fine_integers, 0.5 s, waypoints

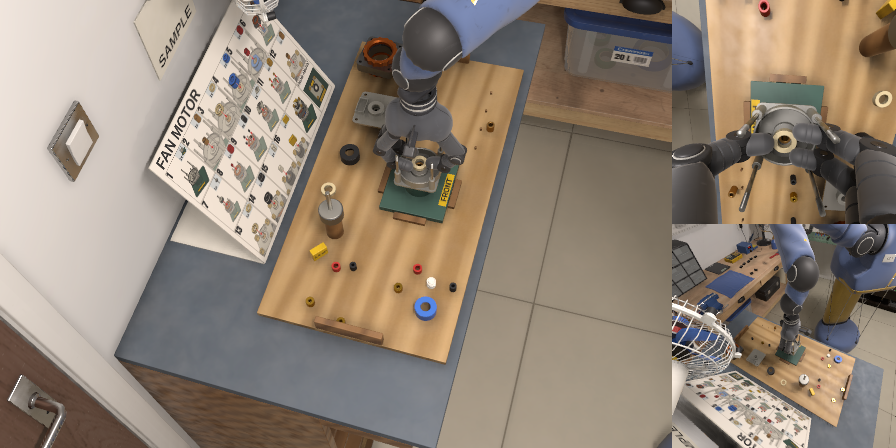R 529 -736 94, 0 1 -100, 77 -64 -1, 18, tips 0 -22 159, 15 19 160, -15 17 160. Base. Camera 862 11 1330, -11 -49 -87, -92 37 -10
52949,-73565,9355,-28360,-13347,-16,1771,0,-2234,15878,1517,1856,16013,-1517,1719,16020,0,0,0

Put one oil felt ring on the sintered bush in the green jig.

52969,-73598,9211,-28368,-13354,-25,1410,0,-2081,15830,1517,1706,15963,-1517,1568,15970,0,2,4
